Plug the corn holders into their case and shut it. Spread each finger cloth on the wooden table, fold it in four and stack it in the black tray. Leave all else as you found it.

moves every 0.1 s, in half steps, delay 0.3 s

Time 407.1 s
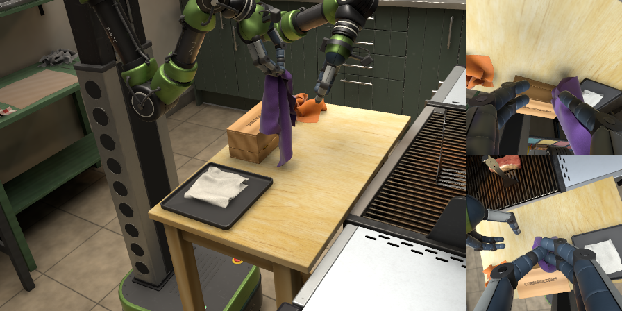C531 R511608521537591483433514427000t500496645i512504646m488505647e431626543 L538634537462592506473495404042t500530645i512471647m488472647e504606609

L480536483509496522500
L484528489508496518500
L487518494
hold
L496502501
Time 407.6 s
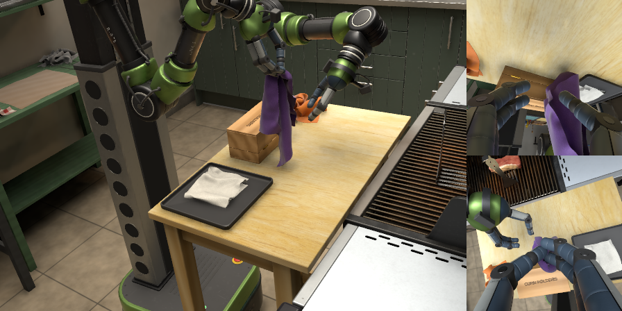C531 R511608521537591483433514427000t500496645i512504646m488505647e431626543 L533643532444582513476499403040t500530645i512472646m488472646e507600604

hold
hold
hold
hold
L487500504
L475502506
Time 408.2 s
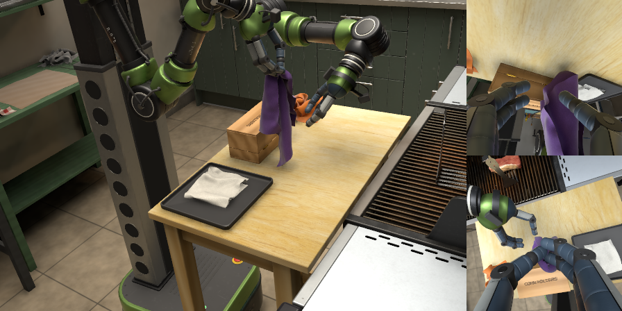C531 R511608521537591483433514427000t500496645i512504646m488505647e431626543 L531645531440579514477500403040t500530645i512472646m488472646e508598603

L463504508
L457504510
L455506511
L455504511
L461502511
L463500510
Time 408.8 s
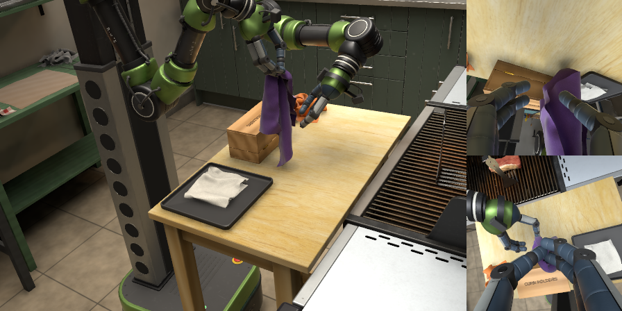C531 R511608521537591483433514427000t500496645i512504646m488505647e431626543 L526646532440579514477500403040t500530645i512472646m488472646e503604605

L467500509
L471500509
L481498506
L489498506
hold
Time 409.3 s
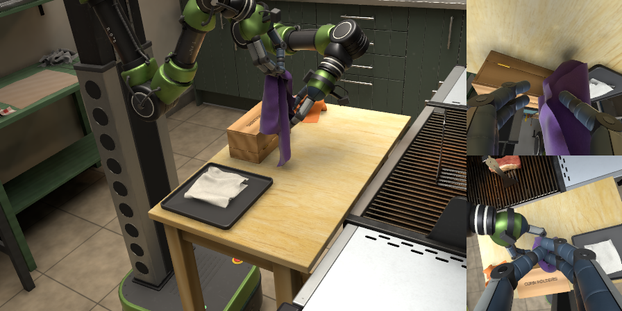C531 R511608521537591483433514427000t500496645i512504646m488505647e431626543 L519647534440579514477500403040t500530645i512472646m488472646e499608608

hold
hold
hold
Lt500482501i500512502m500513501
Li500516499m500516499
Lt500482499i500517498m500517498
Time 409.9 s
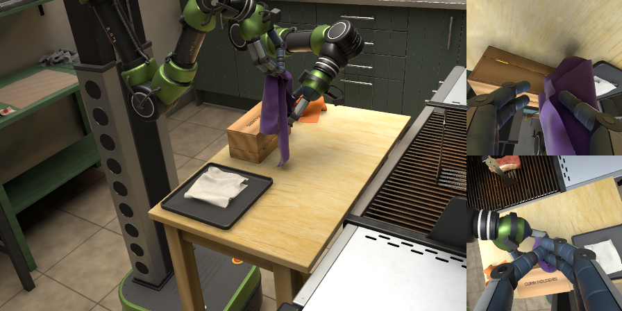C531 R512608521537591483433514427000t500496645i512504646m488505647e431626543 L516647534440579514477500403040t500530645i512472646m488472646e497610609

Li500517496m500517496
Lt500495499i500512497
hold
hold
hold
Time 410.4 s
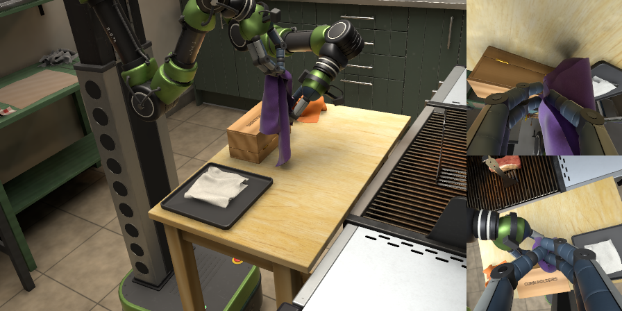C531 R511608521537591483433514427000t500496645i512504646m488505647e431626543 L516647534440579514477500403000t500509645i512493645m488493645e497610609

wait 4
L505492509497498497500
L512486517495494491500
R498498501 L519476527491490484500
L525468536489488478500
R496498501 L528462539487486475500
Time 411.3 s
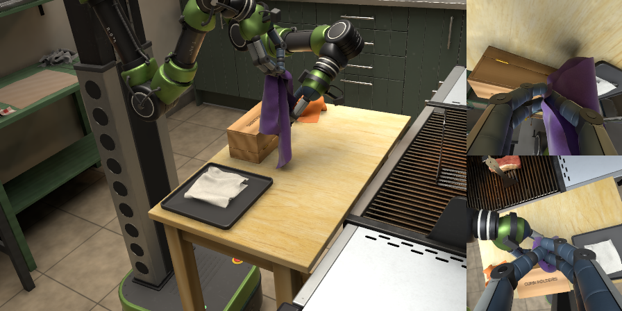C531 R511608521537591483433514427000t500496645i512504646m488505647e431626543 L517646535441579513478500403000t500509645i512496644m488496644e497611610

R496498499 L528460541487486475500
L528460539487484475500
L525458536487484475500
R497500499 L523456532487486475500
L523454532487486475500
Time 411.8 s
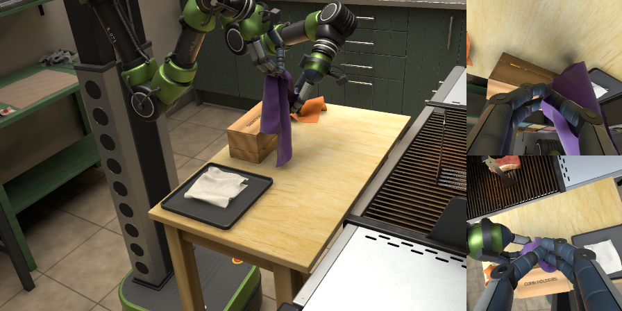C531 R511607521537591483433514427000t500496645i512504646m488505647e431626543 L522641541452588503486495401000t500509645i512496644m488496644e494616617

R496498499 L520452529487486475500
R496498499 L518452528487484475500
R496498499 L513450525486484475500
L512450523486484475500
L509448520487486475500
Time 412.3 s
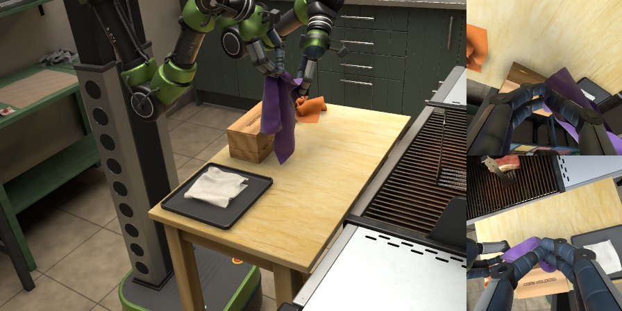C531 R511608520537591483433514427000t500496645i512504646m488505647e431626543 L528632547470595490495487401000t500509645i512496644m488496644e490620624

R497498499 L508448518487486475500
R497498497 L505448515487486473500
L502450514487484473500
R496498499 L500450513487484473500
R496498499 L499452511487486475500
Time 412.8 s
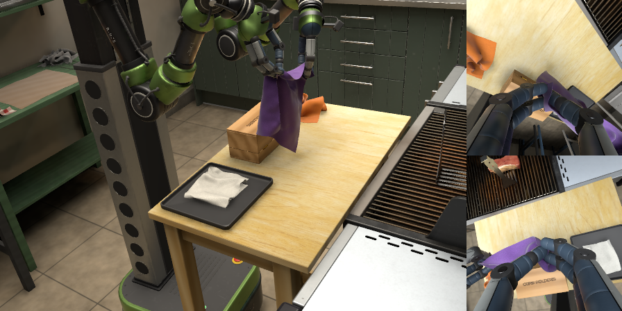C531 R511608520537591483433514427000t500496645i512504646m488505647e431626543 L531622551489597478503478403000t500509645i512496644m488496644e486623628

L499460509489488478500
L500466506491490484500
R498500501 L499480504494494489500
hold
hold
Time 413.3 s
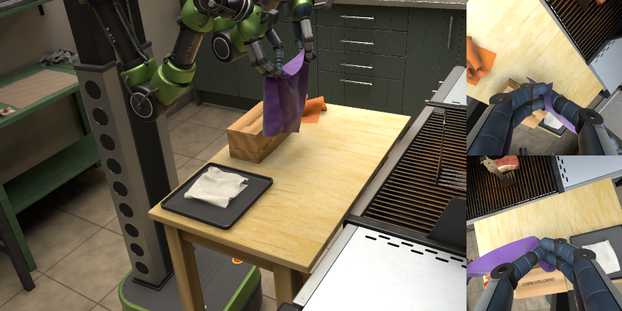C531 R510607519537591483433514427000t500496645i512504646m488505647e431626542 L532612553510594469508468406000t500509645i512496644m488496644e482625631

hold
hold
hold
hold
hold
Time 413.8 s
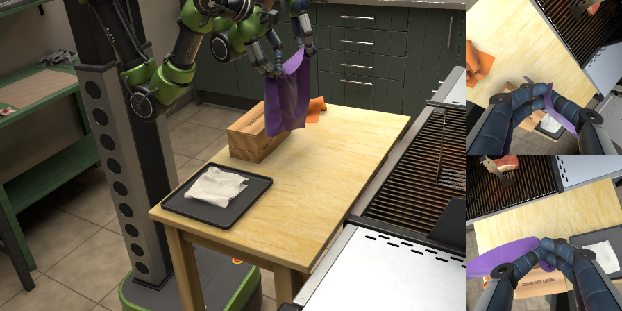C531 R510608519537591483433514427000t500496645i512504646m488505647e431626542 L533609553515593467509465407000t500509645i512496644m488496644e480625631

hold
hold
R496504501502506499500 L496500501
R496512499506512498500 L494502500
R494520496508518498500 L492506501499498498500
R494524494509522495500 L490508501
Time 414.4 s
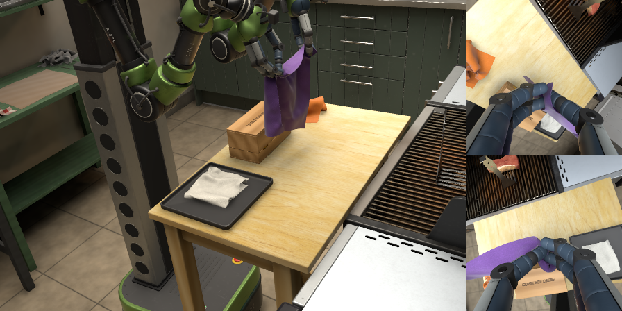C531 R510608519537591483433514427000t500496645i512504646m488505647e431626542 L533609553515593467509465407000t500509645i512496644m488496644e480625631

R492528494511526496500 L488508502497500497500
R492530494511528496500 L487510500
R492530496511528496500 L487510500497500499500
R494530496510528497500 L489510499
R494530496511526496500 L489510499499498498500
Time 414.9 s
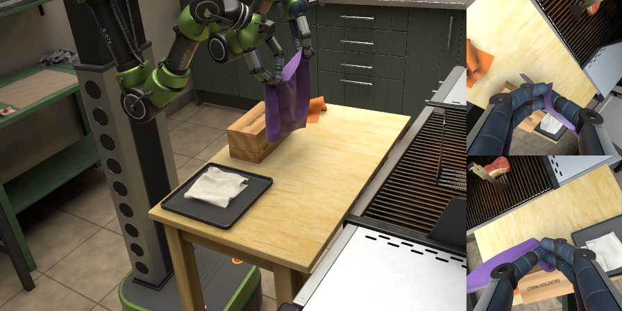C531 R509613518536592484422520440000t500496645i512504646m488505647e424628546 L531611553516593466509464407000t500509645i512496644m488496644e478626633

R494530494511526496500t500532477 L489510499
R492530494511528494500 L489510499499500496500
R492528494511528494500 L489510499
R494528494509528495500 L485512501497500497500
R496530495510526497500 L483520499
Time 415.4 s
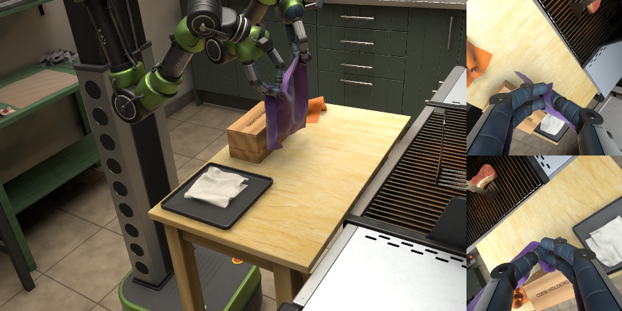C531 R508619516536592485414526456000t500496645i512504646m488505647e419630549 L529613553517592466509464407000t500509645i512496644m488496644e476627635

R508538491510522499500 L492536494497500497500
R519546487509516501500 L504550488
R530546484507510502500 L520556485500500500500
R536544482503506503500 L532554483503502501500
R537540484503502503500 L541550482503502503500
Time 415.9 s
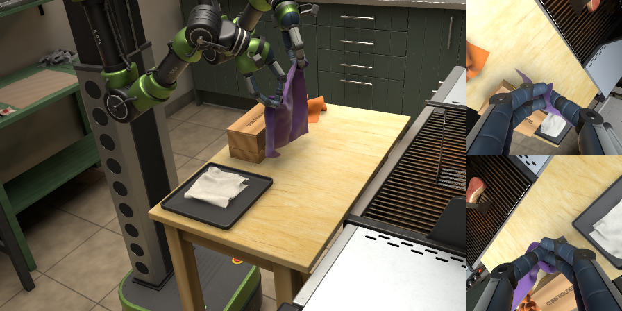C531 R508626515535593485408531475000t500496645i512504646m488505647e412631553 L527618552519591464508462408000t500509645i512496644m488496644e472628638

R537540484503500503500 L542548482503502503500
R537538486503500503500 L541546482503502503500
R535538486501500504500 L541546484503504503500
R535538486501500504500 L543546484
R535538486501500504500 L543546484501504504500
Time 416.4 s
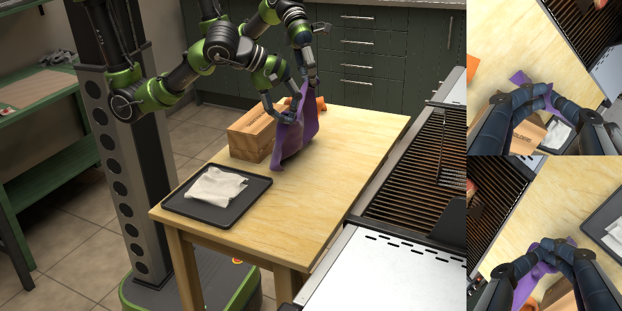C531 R516635511532594487407529479000t500497645i512503646m488505647e415630551 L535629548517592466508464407000t500509645i512496644m488496644e473628638

R537538484503500503500 L543548484501502504500
R537538486503500503500 L543546484503502503500
R534534487503500503500 L539542485503502503500
R528530489501500504500 L534536487
R516518492 L520522491
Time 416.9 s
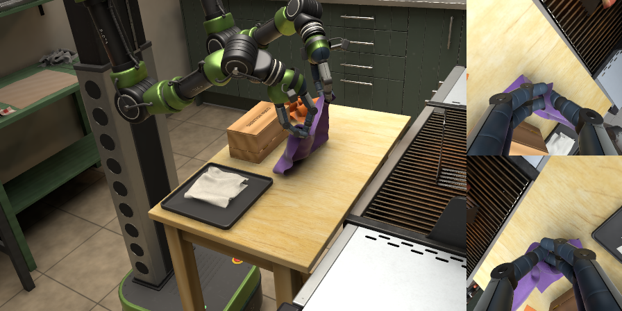C531 R524644507529595489406526479000t500497645i512503646m488505647e421629548 L544639544514593467506466406000t500509645i512496644m488496644e477627635

Ri500476486
L500502500500500500500
L499498503
hold
hold
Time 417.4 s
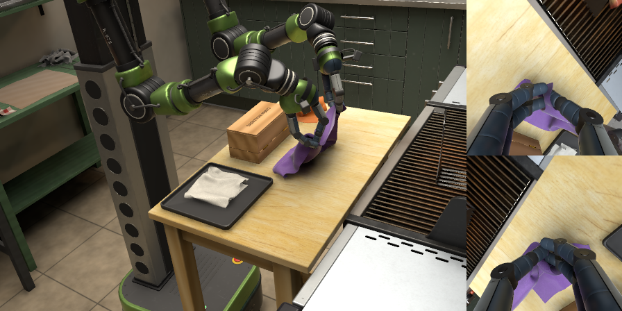C531 R528649505527596490405524479000t500497645i512503646m488505647e425628546 L549645542512594468506467406000t500509645i512496644m488496644e481625632

hold
hold
R501500502
L498498501
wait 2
R498498501
R500500500500498500500 L501502502
R510506497501496502500 L510510497500502500500
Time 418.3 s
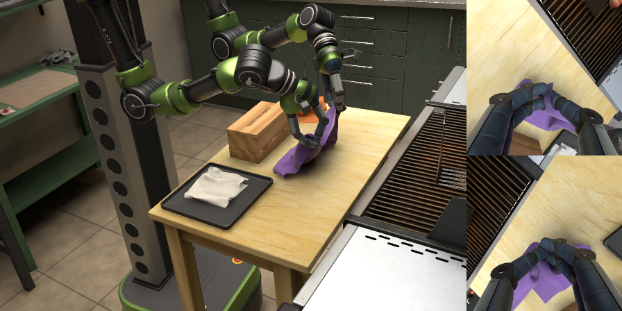C531 R529649505527596490405524479000t500497645i512503646m488505647e425628546 L549645542512594468506467406000t500509645i512496644m488496644e481625632

R519516494501492504500 L523520493503504501500
R530526488500488506500 L534532487503504503500
R537534486498486507500 L543538484504504505500
R542536482498484507500 L546542481503506503500
R543538484498484507500 L547544482503506503500
R543538484498484507500 L547544482503506503500
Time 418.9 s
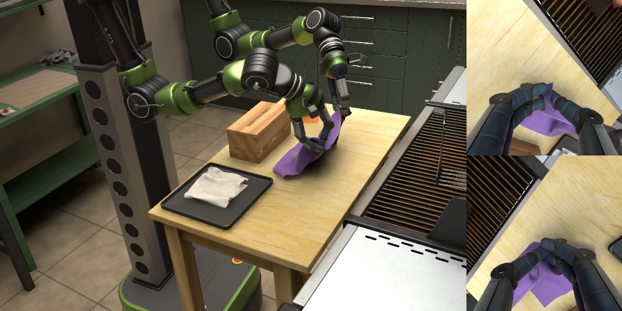C531 R532652504525596492406522475000t500497645i512503646m488505647e428627544 L553649540510595469505469405000t500509645i512496644m488496644e484624630

R541538484498484507500 L547542482503506503500
R541536484498482507500 L546542481503506503500
R541536484498482507500 L546542481503504503500
R541536484499482509500 L545544483504506505500
R537534486497484509500 L541542484504506505500
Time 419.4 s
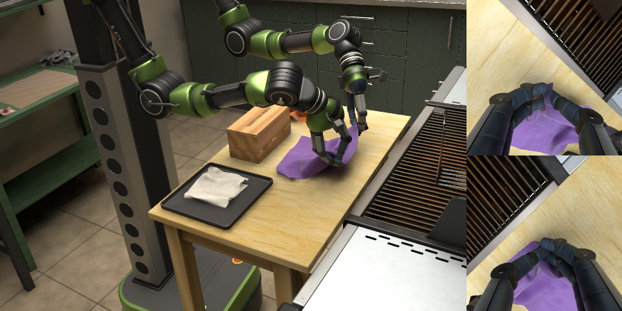C531 R541660500520598493408516464000t500497645i512503646m488505647e438623539 L563659536506596472501471404000t500509645i512496644m488496644e493619625

R526526489499486509500 L530532488503506503500
R517518494499488509500 L519520494503506501500
R510510497501490508500 L508510498
R508506498500492506500 L504506501
R506508498500492506500 L502504499501502502500
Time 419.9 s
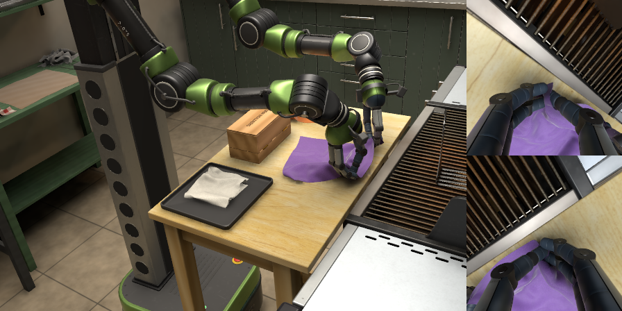C531 R549668497514599494413509452000t500497645i512503646m488505647e450616533 L573668532502597474498474403000t500509645i512496644m488496644e504611617

R506508498498492507500 L504504499501502502500
hold
L501502502
hold
hold
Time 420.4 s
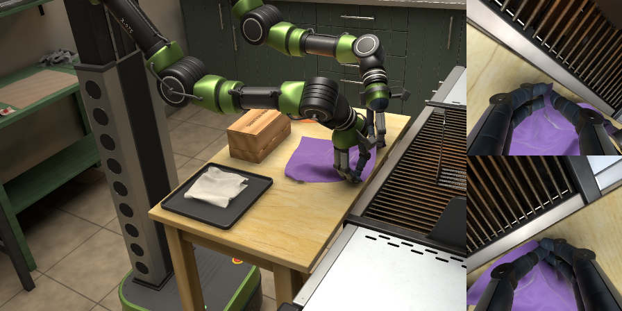C531 R551670496509599494415505447000t500497645i512503646m488505647e454613531 L574669531500597475496475403000t500509645i512496644m488496644e506608616

hold
hold
hold
R506498511 L505498509
R511498520 L511498520
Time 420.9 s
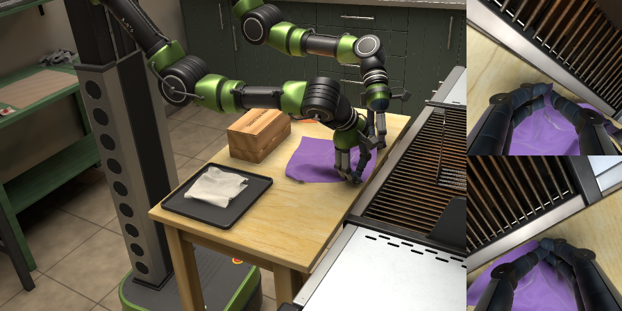C531 R551670496509599494415504447000t500497645i512503646m488505647e454613531 L574669532500597475496475403000t500509645i512496644m488496644e506608616

R516498529 L516498529
R519498532 L517498532
R519498534 L519498532
R519498532 L519498532
R519498532 L519498532
R521498531 L519498532
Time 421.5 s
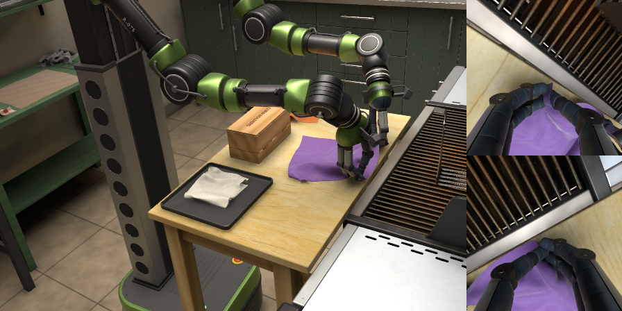C531 R554670500509599494415504447000t500497645i512503646m488505647e456612532 L577669536500597475496475403000t500509645i512496644m488496644e508608618

R519498532 L519498534
R519498532 L519498534
R519498532 L518498530
R516498529 L516498529
R511498520 L511496520
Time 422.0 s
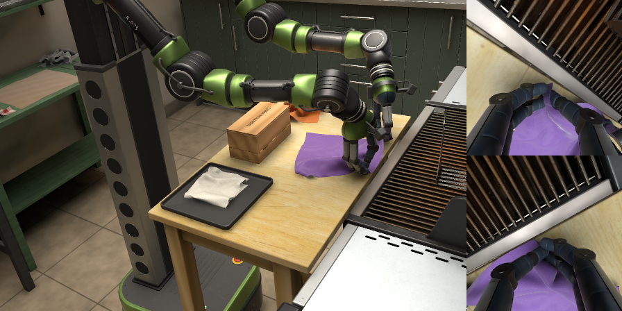C531 R558670506509599494415504447000t500497645i512503646m488505647e458611534 L581669541500597475496475403000t500509645i512496644m488496644e509608620

hold
hold
hold
L498498501
hold
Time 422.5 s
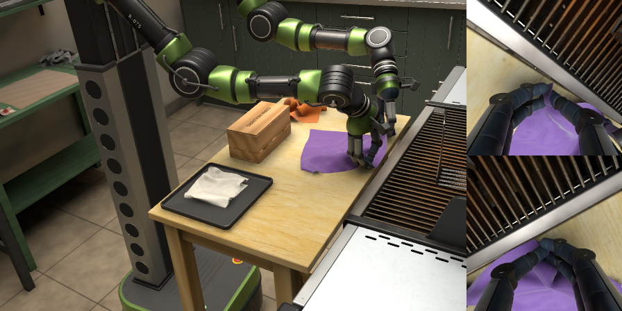C531 R561670511509599494415504447000t500497645i512503646m488505647e460610536 L584669546500597475496475403000t500509645i512496644m488496644e511608622

hold
Rt500531478i500477486m500473483 Lt500505500i500490503m500490503
Rt500520486i500487491m500483489 L499498503t500516500i500479503m500478503
Rt500497497i500506498m500503496
Rt500480501i500519501m500517499 Lt500509500i500489500m500489501
Rt500476502i500521502m500519500 Lt500502500i500498500m500498500
